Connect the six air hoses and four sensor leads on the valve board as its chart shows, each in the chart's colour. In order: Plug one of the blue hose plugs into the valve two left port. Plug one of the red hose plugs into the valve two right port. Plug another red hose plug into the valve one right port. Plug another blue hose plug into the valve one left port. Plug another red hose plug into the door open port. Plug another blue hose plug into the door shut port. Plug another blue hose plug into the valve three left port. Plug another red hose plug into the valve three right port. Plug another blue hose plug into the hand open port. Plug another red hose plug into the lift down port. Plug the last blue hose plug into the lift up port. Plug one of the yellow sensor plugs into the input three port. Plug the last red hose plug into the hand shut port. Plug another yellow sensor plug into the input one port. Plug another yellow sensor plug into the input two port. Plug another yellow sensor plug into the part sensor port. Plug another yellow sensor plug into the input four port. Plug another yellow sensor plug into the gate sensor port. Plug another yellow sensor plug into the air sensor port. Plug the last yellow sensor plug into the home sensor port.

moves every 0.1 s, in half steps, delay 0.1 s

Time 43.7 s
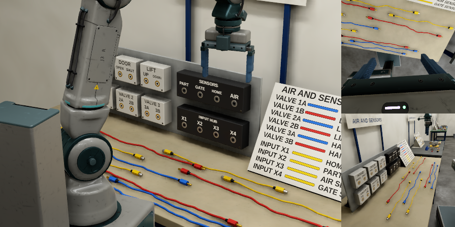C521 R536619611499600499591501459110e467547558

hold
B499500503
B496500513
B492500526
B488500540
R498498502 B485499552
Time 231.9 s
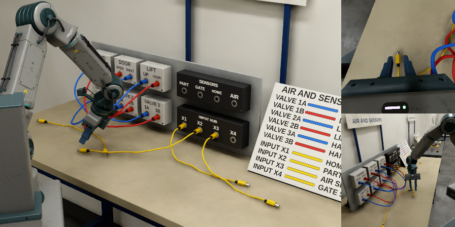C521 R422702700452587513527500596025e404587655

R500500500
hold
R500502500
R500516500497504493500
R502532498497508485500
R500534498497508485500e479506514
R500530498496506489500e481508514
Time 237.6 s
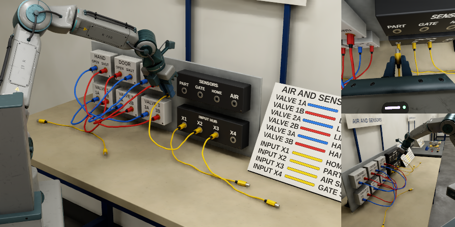C521 R499664708532587538577500436014e402587656

hold
hold
R498500500
hold
R500500502
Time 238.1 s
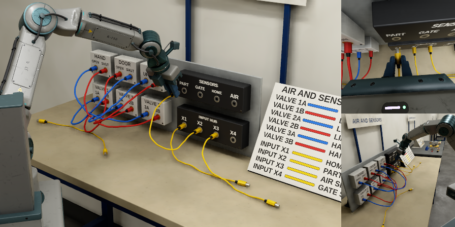C521 R502665710532587538577500436014e404590658

R507500508498500502500
R511502515495500503500
R517502518
R517502518
R515500517
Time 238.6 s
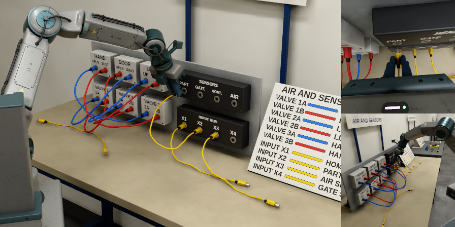C521 R504666713531588536577500436013e406592661

R513500517
R513500517
R515498517
R516500522
R518502522e511520515
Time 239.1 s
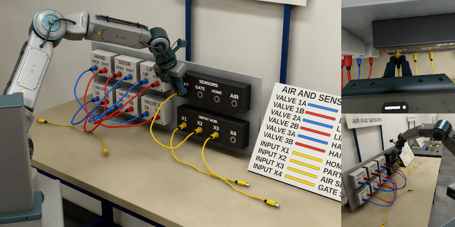C521 R507665717530588536577500436013e409596664

R516502520
hold
R508502510
R505502505
R503500503
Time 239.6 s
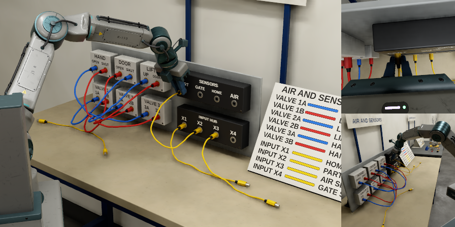C521 R508665718530588536577500436013e410598665

R500500500
hold
hold
R500500500500500500511
hold
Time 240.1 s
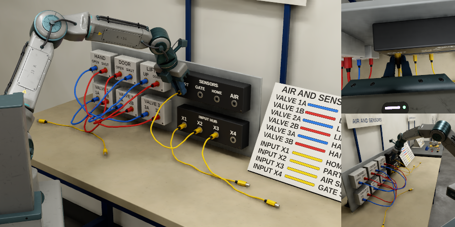C521 R508665718531588537577500436019e410597665

R497498497
R485482483
R470464469500502500500
R446466456500512500500
R427482451500522500500e415460469
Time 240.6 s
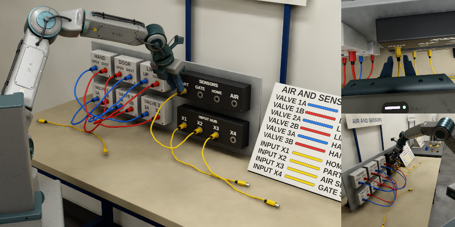C521 R504661713531588536576500435024e406593662

R413506457502532498500e400472479
R412526463500538498500e396490490
R417536468500540500500e400508501
R422540471500540500500e403522512
R428540472500540500500e406534521
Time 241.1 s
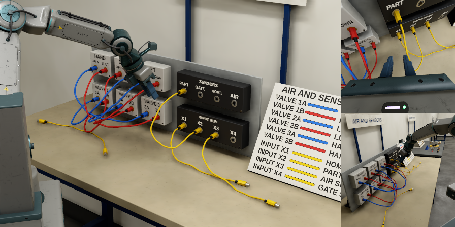C521 R482665703541587526552500415024e382587657

R432540473500540500500
R438540474500540500500
R440540477500540500540
R441542479500540500540
R443542480500540500540
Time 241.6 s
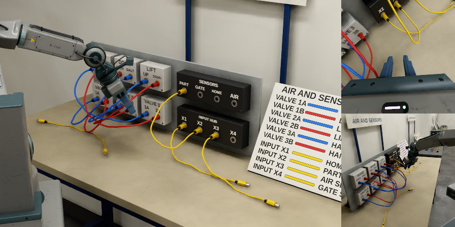C521 R465675696548587509518501402024e359599662

R447540478500540500540
R451540479500540502540
R453542482500540502540e450576522
R455542482500540500527
R456542486498538500500
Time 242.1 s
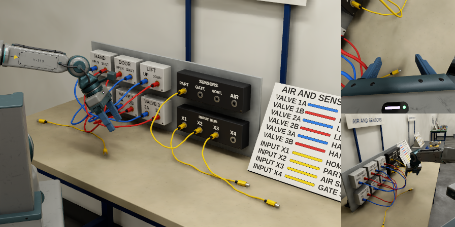C521 R452686691548587491481501402091e342617668

R459542491500538500500
R466542497500536500500
R471540502500534500500
R476536507500532502500
R479534512500530502500
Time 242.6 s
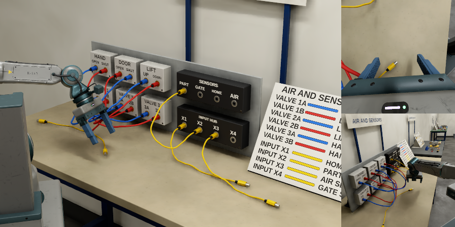C521 R442697689544587475450500413092e335634672

R485530513500526500500
R492522510500520500500
R497512505e508518510
hold
hold
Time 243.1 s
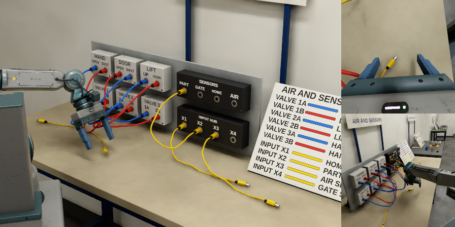C521 R439703692538586468436500423091e337642675

hold
R497518497502500500517
R491536494
R493540494
R497532497
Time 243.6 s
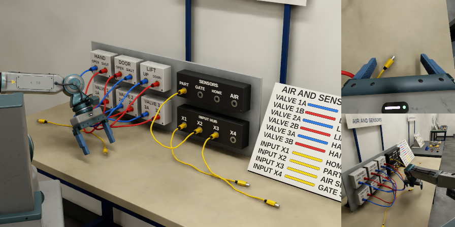C521 R438707691538587468436500423108e336643675

R498526498
R500522498
R500514500
hold
R500500500
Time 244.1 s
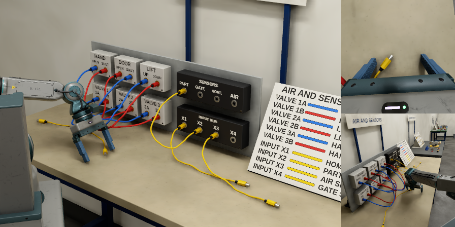C521 R438713691538587468436500423108e336646676

R500500500500500500460
R500500500500500500460
R500500500500500500460
R500500500500500500460
R500500500500500500460
R500500500500500500461
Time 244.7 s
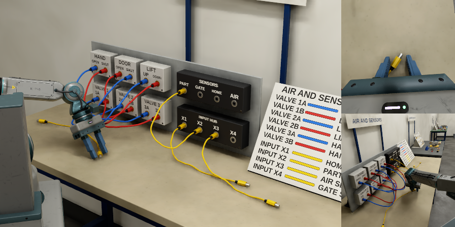C521 R438713691538587468436500423029e336646676

hold
hold
hold
hold
hold
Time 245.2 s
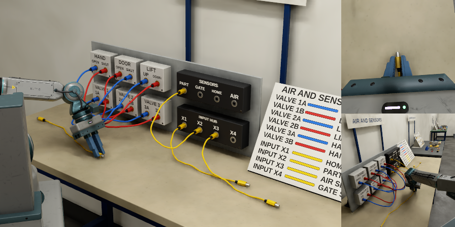C521 R438713691538587469436501423014e336646676

R500500500500500500510
R500500500500500500505
hold
hold
R498500502
R492500507
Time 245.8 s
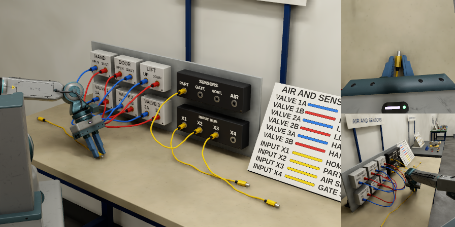C521 R438713691538587469436501423019e336646676

R490500508
hold
hold
R500500500500500500481
hold
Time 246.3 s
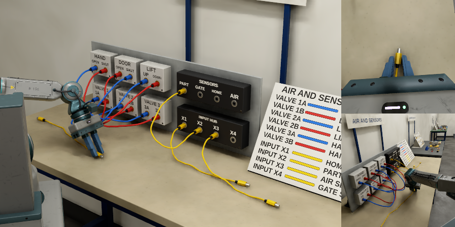C521 R436713692538587469436501423019e335646675

hold
hold
hold
hold
R502470500498496500500e497490495
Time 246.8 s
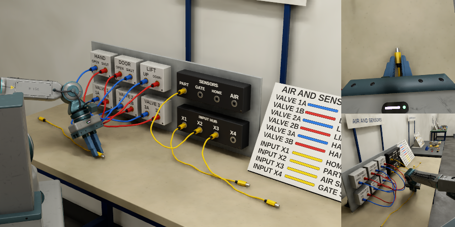C521 R436713692538587469436501423014e335646675

R507440497498490500500e498472491
R519424486500480500500e499450485
R538428473500472500500e505438485
R558440457500466500500e519428488
R575454447498462500500e536424493
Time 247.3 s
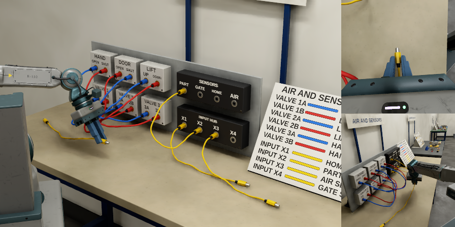C521 R442698688543587475449500414014e335637672

R586466445498460500500e552418497
R589472446498462498500
R593472450500462498500
R593472457500460498500
R596474463498460500500
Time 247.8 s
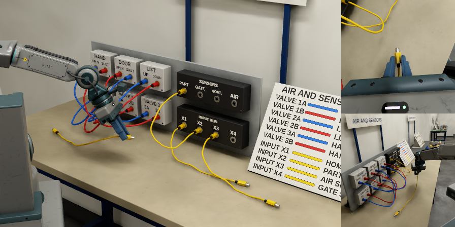C521 R465689674549587492483501401014e350614670

R599474468498460500500e623402459
R602478475500460500500e634410449
R603484479500460500500
R604490483500460500500
R605496488500460500500
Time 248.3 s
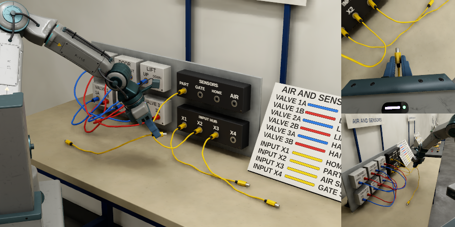C521 R491684667548587510520500402014e384589659

R606504494500460498500e627488462
R604510500500460498500
R602518503500460500500
R601522505500460502500
R597530515500460500500
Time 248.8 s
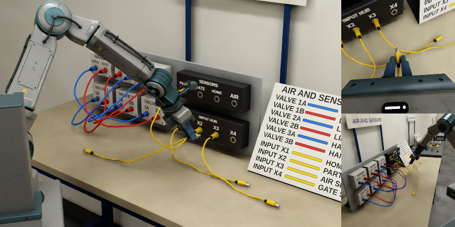C521 R518686666542587526553500415014e417586649

R589534525500462500500e599560507
R575536532502466500500e584562510
R558536537502472500500
R543534538500482500500
R531530537
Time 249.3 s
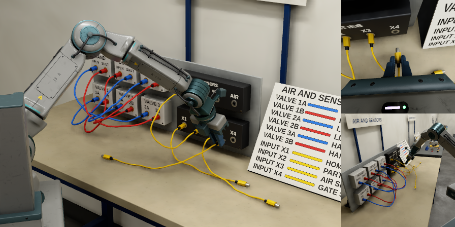C521 R539694673533587538575500434014e441601650

R517520526
hold
hold
hold
R505502507
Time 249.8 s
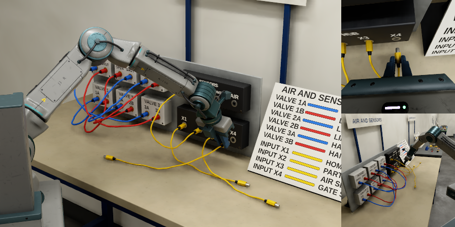C521 R542697677532587538576500436014e445606652

R510502512
R515500517
R515498517
R515498517
R513500517
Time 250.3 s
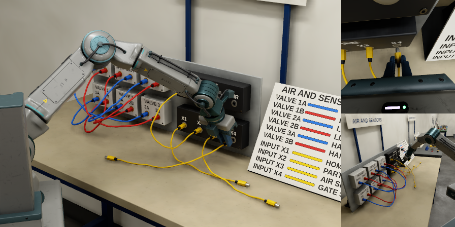C521 R545697680532587538576500435014e446609654

R513500517
R515500517
R518500522
R518500522502500498500
R516500520
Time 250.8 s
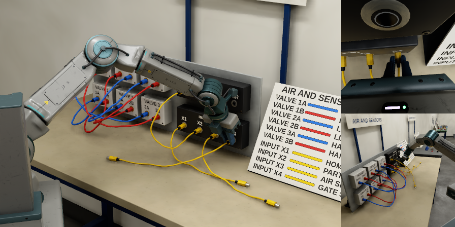C521 R548698684531588537577500436014e449613655

R513500515
R510500510
R505500505
R503500503
R500500500
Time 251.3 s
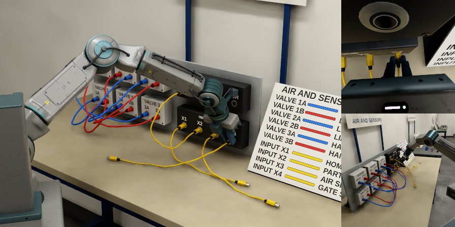C521 R548698684531587538577501436014e449613655

hold
hold
R500500500
hold
R498500498
hold
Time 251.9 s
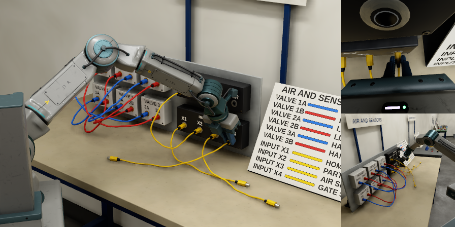C521 R548698684532587538577500436014e449612654

hold
R499500496500500500511
hold
R498498498
hold
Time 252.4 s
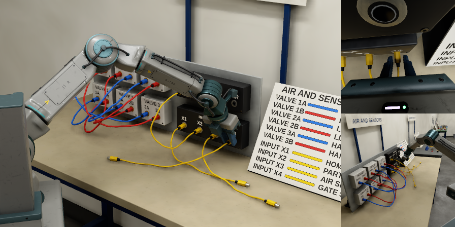C521 R548698683532587538577500436025e448612654

R497496497
R487482485
R475464472500498500500
R466458470500490500500
R463464474500482500500
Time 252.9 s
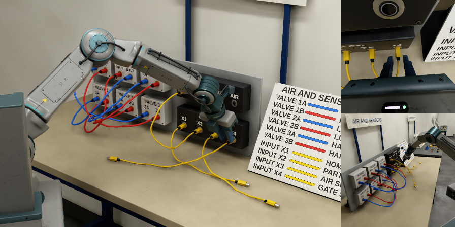C521 R544693679532587539577500437025e446607652

R463472480498474502500e486470479
R461476483498468502500e490474479
R454480486500464502500e491474476
R450482485500462500500
R448484487500462500500
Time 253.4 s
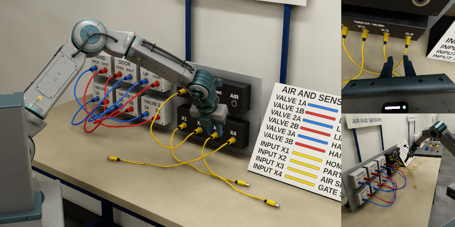C521 R533686675520587546591500460025e442598646

R445484490500462502500
R443486490500462502500
R440488491500462500500
R440490491500462500500
R438488493500462502500
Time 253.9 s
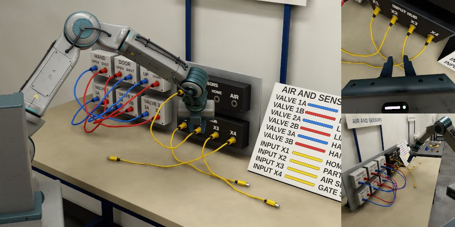C521 R518682672504587550600500493025e438592639

R438490493498462502500
R436492494498462500500
R433492496500462500500e477484493
R431494495500462502500
R429496499500462502500
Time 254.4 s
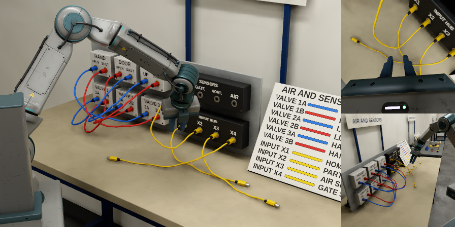C521 R501679670487587548596500528025e433586636

R428500503500462502500
R425506504500462500500
R425510508500462500500
R425514515500462500500
R426520521498462502500
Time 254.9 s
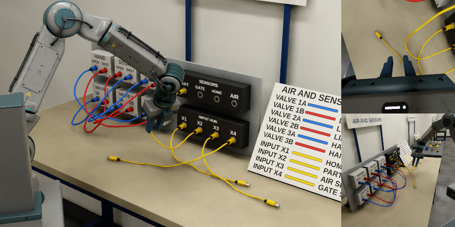C521 R482681672471587540581500559025e427582633

R427528527498460502500
R428534532500460500500
R429544534500462500500
R431550536500464500500
R434554533500466500500
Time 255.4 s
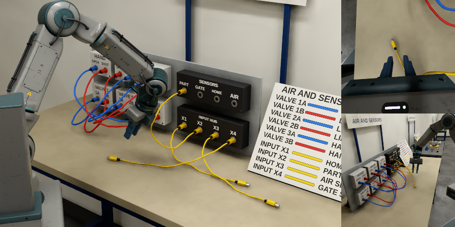C521 R463690679459587527555500583025e424583637

R441556526500468500500e497520540
R453548517500474500500
R468540507500482500500
R484522501
R496506499500498500500
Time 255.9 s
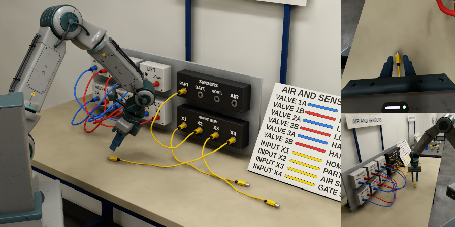C521 R450702684453587517534500594025e423587646

hold
hold
R500520502
R500538502
R500542500
R500534500500498500500
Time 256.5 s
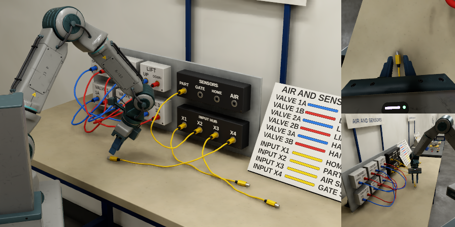C521 R450706684453587517534500594025e425589648

R498528500
R500522500
R500514498
hold
hold
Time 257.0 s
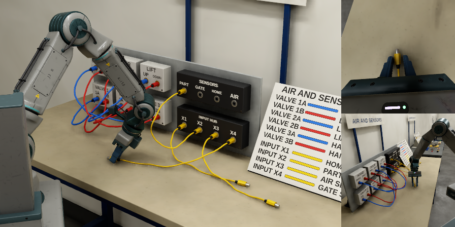C521 R450713684453587516533500594024e428593651

R500502500500500500476
hold
hold
hold
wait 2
R506480499500506500500
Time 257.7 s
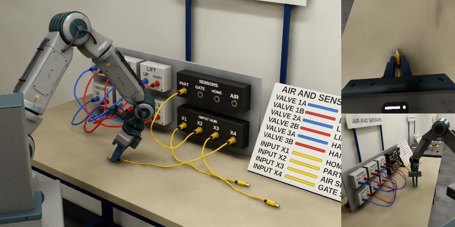C521 R450713684453587516533500594014e428593651

R513460499500512500500
R513456497502520500500
R511468498502528500500
R510474500500532500500
R512474501500532500500e481482484
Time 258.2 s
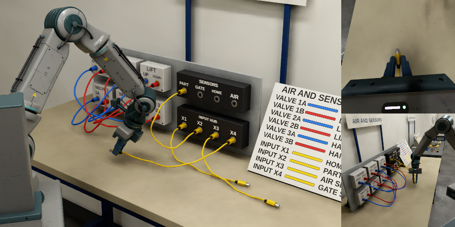C521 R452705684456586523546500589014e426588646

R512474501500532500500
R514474501500534500500
R516472501500534500500
R518472502500536500500
R522470503500538500500
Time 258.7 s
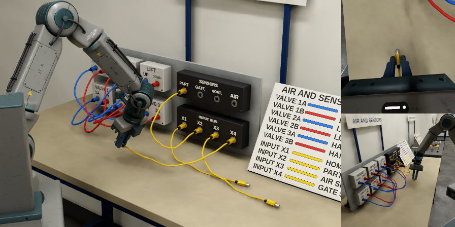C521 R456698684465587535571500571013e421583641

R524468501500540500500
R526468502500540500500
R528468504500540500500
R530468504502540500500
R532468503502540498500
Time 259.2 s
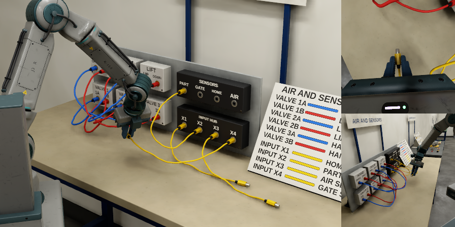C521 R463690685479587545591500541013e416578634

R534468503500540498500
R536466506500540500500
R538464506500540500500
R540464504500540500500
R544464503500540500500
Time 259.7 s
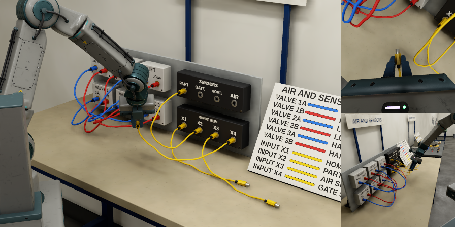C521 R472682686497587550600500506014e411575629

R548464504500540500500
R552462505500540500500
R554460505500540498500
R562458505500540498500
R570458507502540500500
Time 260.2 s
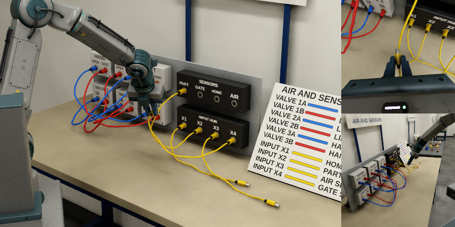C521 R485672687515587547595500469014e408574628

R585460514502538500500e508520549
R592466520500536500500e517530563
R585484535500530498500
R573500542500522498500
R554510544
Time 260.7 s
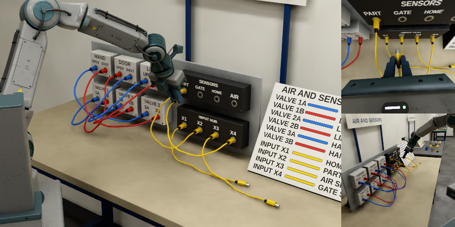C521 R506663691530587540580500440014e411580641

R539514539
R522510523
hold
hold
hold
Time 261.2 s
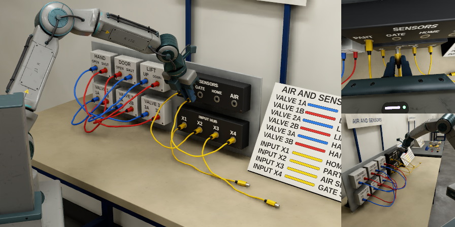C521 R515665699532587539577500436014e418587649

hold
R503498505497502503500
R507498508493502505500
R508500510490500506500
R508500510492500507500
